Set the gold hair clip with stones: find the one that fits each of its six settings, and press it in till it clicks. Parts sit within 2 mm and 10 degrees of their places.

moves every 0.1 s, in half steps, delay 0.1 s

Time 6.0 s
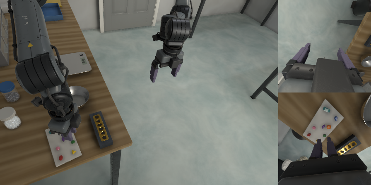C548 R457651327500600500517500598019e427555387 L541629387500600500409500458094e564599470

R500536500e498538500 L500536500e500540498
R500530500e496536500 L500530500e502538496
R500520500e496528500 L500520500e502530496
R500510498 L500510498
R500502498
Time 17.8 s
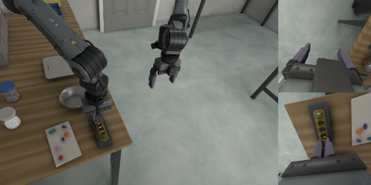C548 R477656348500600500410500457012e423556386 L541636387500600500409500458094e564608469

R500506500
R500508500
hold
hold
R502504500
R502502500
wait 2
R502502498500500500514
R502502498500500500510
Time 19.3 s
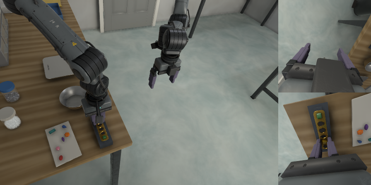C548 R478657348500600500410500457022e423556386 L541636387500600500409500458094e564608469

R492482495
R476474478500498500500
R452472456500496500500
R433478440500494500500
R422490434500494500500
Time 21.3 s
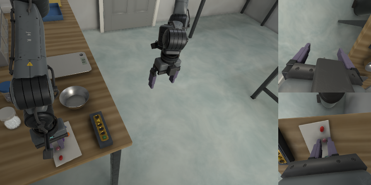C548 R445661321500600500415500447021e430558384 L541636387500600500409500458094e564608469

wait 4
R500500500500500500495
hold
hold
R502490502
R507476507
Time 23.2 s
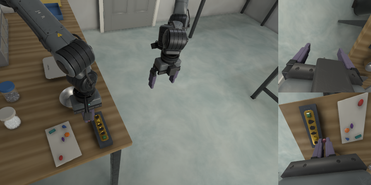C548 R472651349500600499410499456012e417553388 L541636387500600500409500458094e564608469

R526514528
R513514513
R505508506
hold
hold
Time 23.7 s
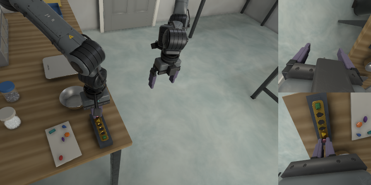C548 R476654353500600500410500457012e419555388 L541636387500600500409500458094e564608469

hold
R500504500
R500510500500502500500
R500510500
R500508500
R500506500
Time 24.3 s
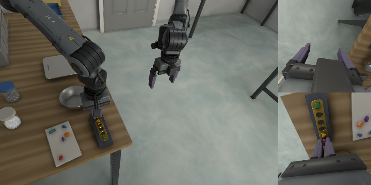C548 R476655353500600500409500458012e419556388 L541636387500600500409500458094e564608469

R500506500
R500506500
R500508500
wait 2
R500504500
hold
R500502500
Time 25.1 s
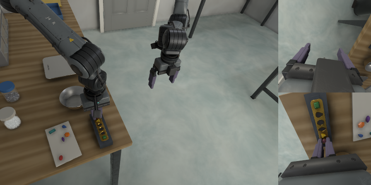C548 R475656353500600500409500458012e419556388 L541636387500600500409500458094e564608469

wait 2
R502502500500500500514
R502502500500500500506
hold
R500502500
R498494498500504500500
R494484495500508500500
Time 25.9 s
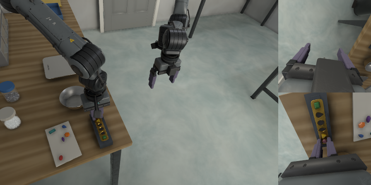C548 R476657353500600500409500458018e419556388 L541636387500600500409500458094e564608469

R485476485498522500500
R470474475498542500500
R459480465500556500509
R455488462502562500500
R455494462500564500500
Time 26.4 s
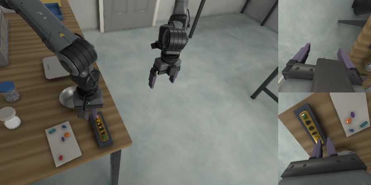C548 R468651347500600500400500492018e416554389 L541636387500600500409500458094e564608469

R455500462500564500500e494498503
R455504462500564500500e498496500
R455506462498564500500
R455510462498564500500
R455514462500564500500
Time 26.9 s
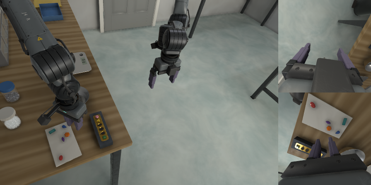C548 R456651336500600500414500552027e415555390 L541636387500600500409500458094e564608469

R459518465500558500500
R465524471500550500500
R474524478500536500500
R485522487500520502500
R495516494498508500500
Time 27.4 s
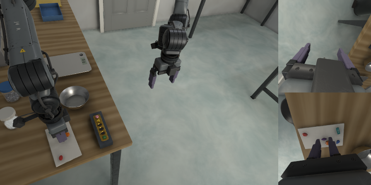C548 R446658328500600501447499585027e419558389 L541636387500600500409500458094e564608469

R500508498498502500500
hold
hold
hold
R500510500500498500500
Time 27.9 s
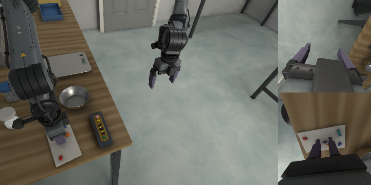C548 R446659328500600500448500585027e419559389 L541636387500600500409500458094e564608469

R500520500500498500484
R500516500
hold
hold
hold
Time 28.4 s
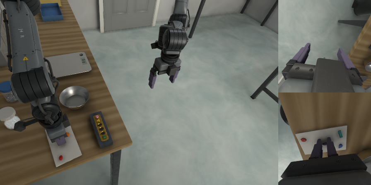C548 R446661328500600500447500585019e420560389 L541636387500600500409500458094e564608469

hold
R500500500500500500492
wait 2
R504488502500496500500
R510474503500488500500
R525466508500470500500
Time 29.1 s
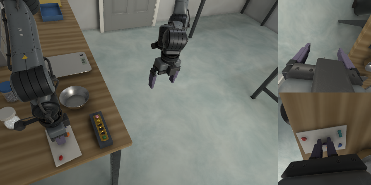C548 R447659328500600499444500583019e419559389 L541636387500600500409500458094e564608469

R540464517502452500500
R550470520502442500500
R552480522500438500500
R554486521500438500500
R554490521500438500500
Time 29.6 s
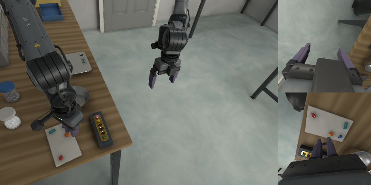C548 R460652333500600500409500542019e419555387 L541636387500600500409500458094e564608469

R554494521500436500500
R552498524502436500500
R554500521502436500500e523492490
R552504520500438500500e523492490
R548508518500446500500e523498492
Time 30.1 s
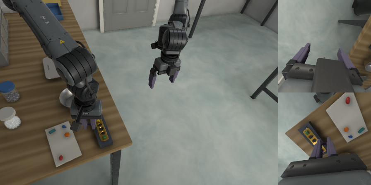C548 R474651339500600500402500483019e425553385 L541636387500600500409500458094e564608469

R537510515500456500500e520500494
R525512510500470500500
R513512507500484500500
R506508503
R502504500500498498500
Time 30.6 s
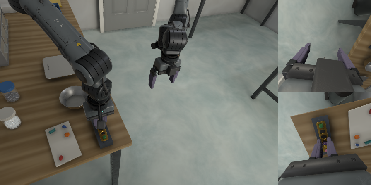C548 R481654342500600500409500459019e429554383 L541636387500600500409500458094e564608469

hold
R498500500500500500500
hold
R500504500
R500508498
R500510500500498500500
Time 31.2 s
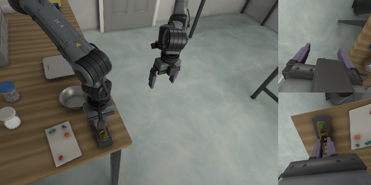C548 R481655342500600500409500458019e429555384 L541636387500600500409500458094e564608469

R500508500
R500506500
R500506498
R500506498
R502508498
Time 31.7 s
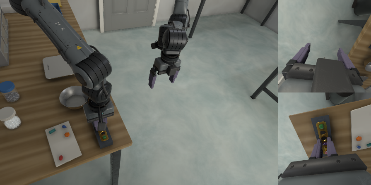C548 R481656342500600500409500458019e430555384 L541636387500600500409500458094e564608469

hold
hold
R500506500
R500504498
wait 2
R500500500
hold
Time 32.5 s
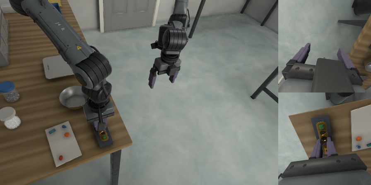C548 R481656342500600500409500458019e430555384 L541636387500600500409500458094e564608469

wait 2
R500502500500500500514
R500502500500500500506
hold
R500500500
R500496500
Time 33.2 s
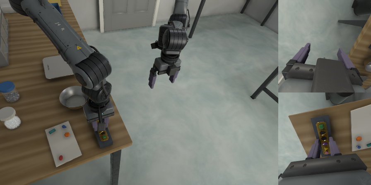C548 R481657342500600500409500458033e430555384 L541636387500600500409500458094e564608469

R502492498
R502490498
R500490500
R500492500
R500496500
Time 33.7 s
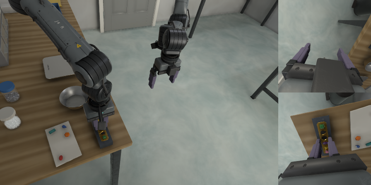C548 R481654342500600500409500458025e429554384 L541636387500600500409500458094e564608469

hold
hold
R496490496500496500503
R489480491500488500500
R476476476500470500500
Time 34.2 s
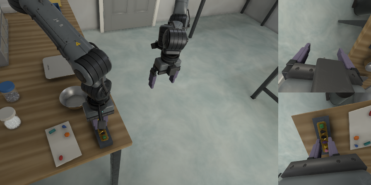C548 R480652341500600500411500454025e428553384 L541636387500600500409500458094e564608469

R463480463500454500500
R456486454500446500500
R454494454500442500500
R454502454500440500500
R454506454500440500500
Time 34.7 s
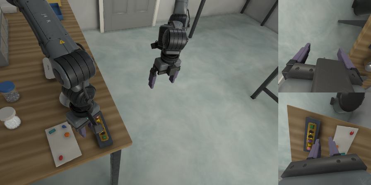C548 R468649329500600500445500417028e429549383 L541636387500600500409500458094e564608469

R454508452500440500500
R454512452500440500500
R454516454498440500500
R456522456498442500500
R461526461500450500500
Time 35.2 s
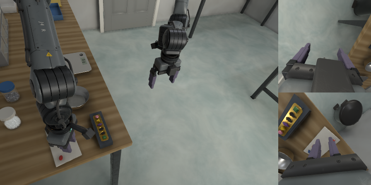C548 R455653316500600500498500400028e438551381 L541636387500600500409500458094e564608469

R469528469500460500500
R480524480498474502500
R491518491498488502500
R496512496500496500500
hold
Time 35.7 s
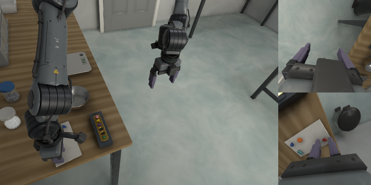C548 R451659311500600500520500402028e450558381 L541636387500600500409500458094e564608469

hold
hold
R500510500
R500518502500502500482e502508502
R502516502e500504502
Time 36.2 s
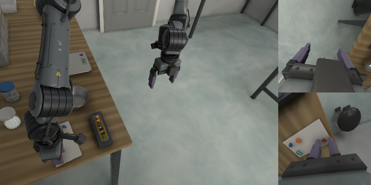C548 R451661312500600500519500402028e451559381 L541636387500600500409500458094e564608469

Re500500500
hold
hold
hold
R500500502500500500493
hold
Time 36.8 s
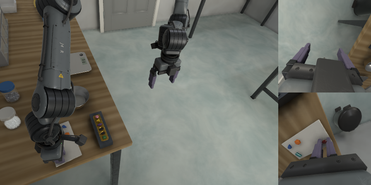C548 R451661312500600500519500402017e450559381 L541636387500600500409500458094e564608469

hold
R500500500
hold
R500498500
R502490502500504500500
R506480505500510500500
R520468518500526500500
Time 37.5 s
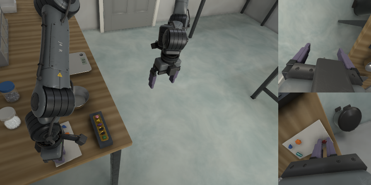C548 R451660312500600500517500401016e447556380 L541636387500600500409500458094e564608469

R535462531500542500500
R545466538500554500500
R548476542500558500500
R550484544500558500500
R550490542502560500500
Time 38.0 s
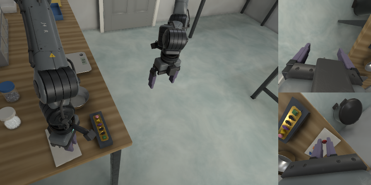C548 R462652321500600499472499404016e433549381 L541636387500600500409500458094e564608469

R550494542502560500500
R550498542500560498500
R548502544500560500500
R548504542500558500500
R543508536500552500500
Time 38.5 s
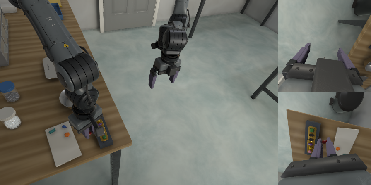C548 R475651333499600500425499434016e431552383 L541636387500600500409500458094e564608469

R535512529502542498500
R522514520502528500500
R511512511500516500500
R506508505
hold
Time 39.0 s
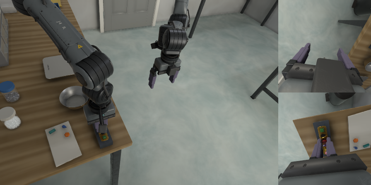C548 R482654339500600500409500459016e432555383 L541636387500600500409500458094e564608469

R500500500500500500500
hold
hold
R498504500
R498508500
R500508500
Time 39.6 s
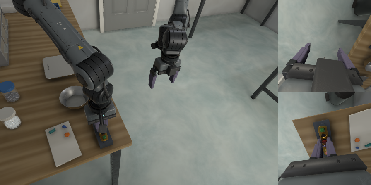C548 R482655339500600500409500459016e432556383 L541636387500600500409500458094e564608469

R500506500
R500506500
R500508500
R500508500
R500506500
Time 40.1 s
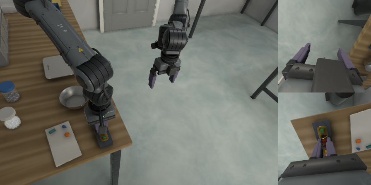C548 R482656339500600500409500459016e432556383 L541636387500600500409500458094e564608469

hold
hold
R502502500
R502500498
hold
hold
R502500498500500500515
R502500498500500500509
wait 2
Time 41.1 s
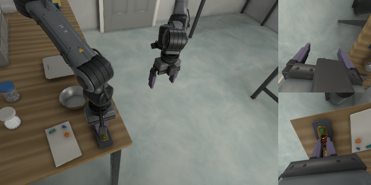C548 R482656339500600501409500459026e433556383 L541636387500600500409500458094e564608469

R498498502
R494490503500502500500
R484478501500506500500
R458472502498520500500
R430474506498532500500
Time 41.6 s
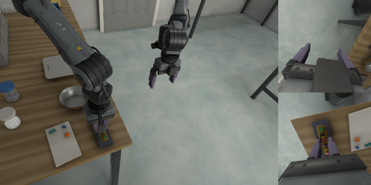C548 R478652339500600500406500465025e428554384 L541636387500600500409500458094e564608469

R414486509500538500500
R411498510502542500500
R411510510502542500500
R414518507500540500500
R426526506500534500500
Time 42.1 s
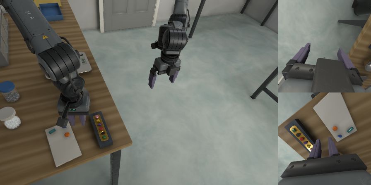C548 R456652341500600500400500499025e410553392 L541636387500600500409500458094e564608469

R444530505500526500500
R466526503500516500500
R486520501500508500500
R496512500
R500504500
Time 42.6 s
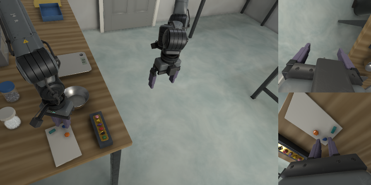C548 R445658342500600500401500517025e407555394 L541636387500600500409500458094e564608469

hold
hold
R500510500500496500500
R500520498500494500484
hold
R502504500
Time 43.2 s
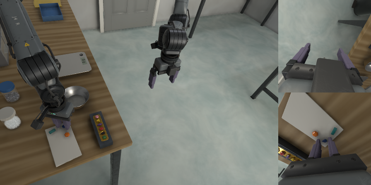C548 R445661342500600500401500514025e408556394 L541636387500600500409500458094e564608469

hold
R500500500
hold
hold
hold
R504490500500504500500
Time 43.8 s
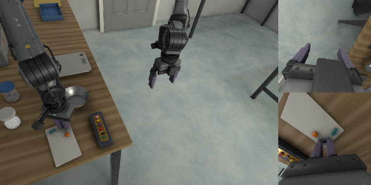C548 R445661342500600500401500514017e408556394 L541636387500600500409500458094e564608469

R508478497500514500500
R518470496500534500500
R528470494500552500500
R534476493500562500500
R536482493500566500500
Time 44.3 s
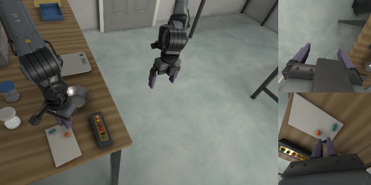C548 R450655341500600500410500543017e409555393 L541636387500600500409500458094e564608469

R534486495500566500500
R534490495500566500500
R536492493500568500500
R536492493500568500500
R534494493500566500500e525504488
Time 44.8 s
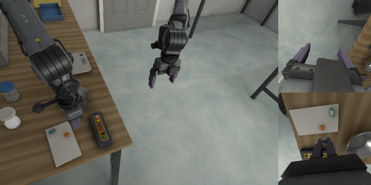C548 R460652339500600500454500589017e415558391 L541636387500600500409500458094e564608469

R534496493500566500500
R535496491500568500500e529500485
R536498493500568500500e529498485
R536498493500566500500e529502487
R534498493500566500500e529498487
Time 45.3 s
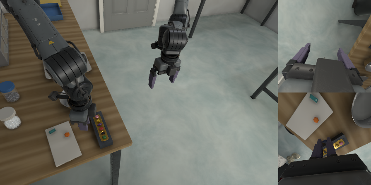C548 R470651337500600500522500598017e423559387 L541636387500600500409500458094e564608469

R534500495500566500500e529498487
R534502493500568500500
R536504493500568500500e533506491
R534506495500566500500e533500489
R530508493500558500500e528502494
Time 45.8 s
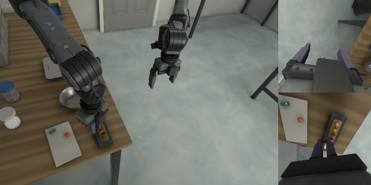C548 R479651336500600500572500570017e431559384 L541636387500600500409500458094e564607469

R524510494500546500500
R518510496500532500500
R510510499500518500500
R504506500500508500500
R500502500
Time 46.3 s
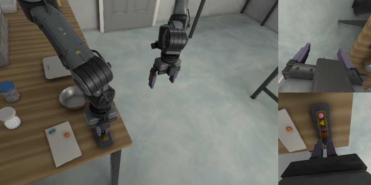C548 R484654335500600500590500543017e436561384 L541636387500600500409500458094e564608469

hold
hold
R500504500
R500510500
R500510500
R498508500
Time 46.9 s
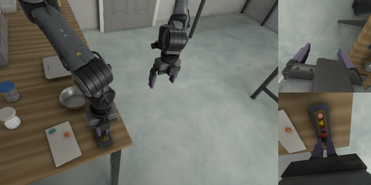C548 R484655335500600500590500543017e436562384 L541636387500600500409500458094e564608469

R498506500
R500506500
R500508500
R500508500
hold
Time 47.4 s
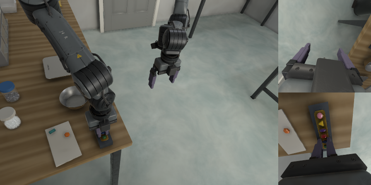C548 R483656335500600501590500543017e437562384 L541636387500600500409500458094e564608469

hold
R500504500
R500502500
hold
hold
R500502500500500500514
R500502500500500500506
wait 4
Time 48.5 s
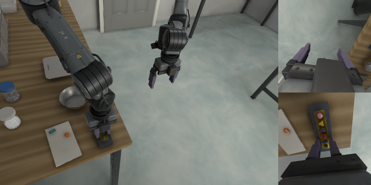C548 R483657335500600500590500543027e437562384 L541636387500600500409500458094e564608469

hold
hold
R500494500
R500482502
R501464510498500500540e480478498
R504444524498500500540e468460497
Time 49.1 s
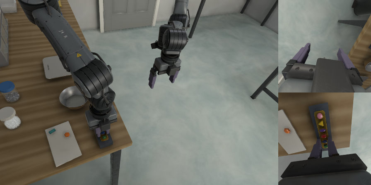C548 R484652336500600500590500543023e434560384 L541636387500600500409500458094e564608469

R505438536500500500540e466452497
R505448540502500500540e474454496
R505462532502500500540e482460498
R504474520502500500540e490474499
R503484510500500500531e496484498
